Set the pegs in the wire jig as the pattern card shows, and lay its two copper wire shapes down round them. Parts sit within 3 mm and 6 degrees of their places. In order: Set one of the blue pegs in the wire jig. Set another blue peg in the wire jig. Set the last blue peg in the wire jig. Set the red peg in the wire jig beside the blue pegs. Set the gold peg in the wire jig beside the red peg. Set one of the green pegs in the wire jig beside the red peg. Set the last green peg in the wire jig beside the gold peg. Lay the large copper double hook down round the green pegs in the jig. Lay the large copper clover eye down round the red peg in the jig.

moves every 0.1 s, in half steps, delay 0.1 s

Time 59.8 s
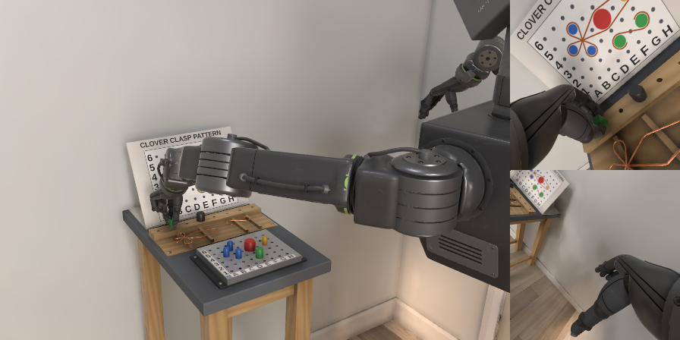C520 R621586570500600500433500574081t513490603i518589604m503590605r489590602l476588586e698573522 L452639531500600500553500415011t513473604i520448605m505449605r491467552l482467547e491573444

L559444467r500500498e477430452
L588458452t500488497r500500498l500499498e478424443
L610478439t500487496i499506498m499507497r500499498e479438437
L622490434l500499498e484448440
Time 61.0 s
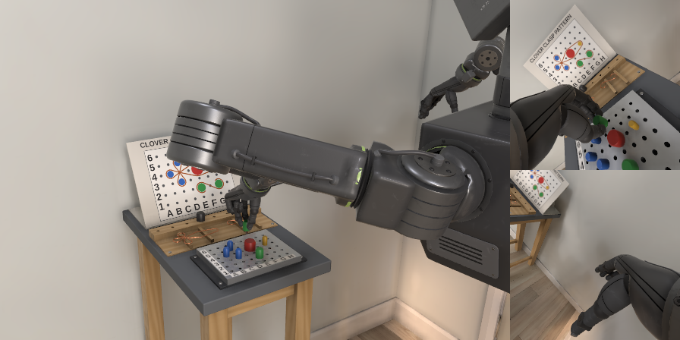C520 R621586570500600500433500574081t513490603i518589604m503590605r489590602l476588586e698573522 L500630507499600501553501415011t512472604i520448605m505449606r492465548l482465543e484554424

L564528466
L538532478
L519528488
hold
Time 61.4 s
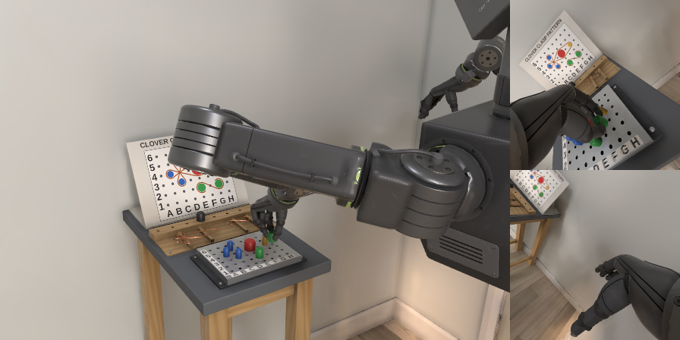C520 R621586570500600500433500574081t513490603i518589604m503590605r489590602l476588586e698573522 L512633501500600500553500415011t512472604i520448605m505449606r492465548l482465543e484556426

hold
hold
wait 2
L498502499
L498504499
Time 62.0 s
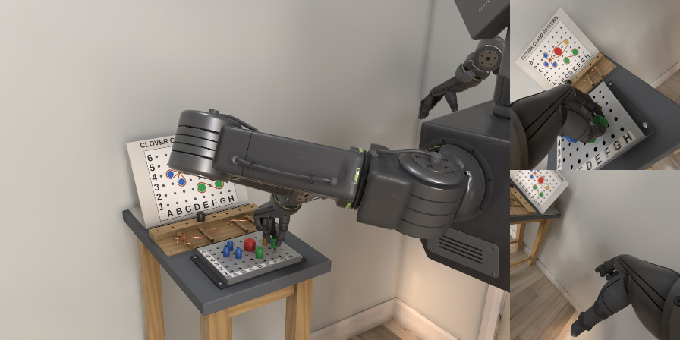C520 R621586570500600500433500574081t513490603i518589604m503590605r489590602l476588586e698573522 L513636500500600500553500415011t512472604i520448605m505449606r492465548l482465543e484558426

L498508499
L499510497
L499512497
L501514498
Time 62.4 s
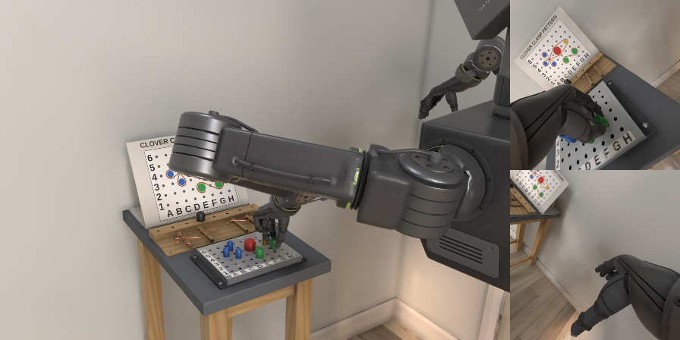C520 R621586570500600500433500574081t513490603i518589604m503590605r489590602l476588586e698573522 L513637500500600500553500415011t512472604i520448605m505449606r492465548l482465543e484559426

L501514498
L499512497
hold
L499502497t500488496r500499499
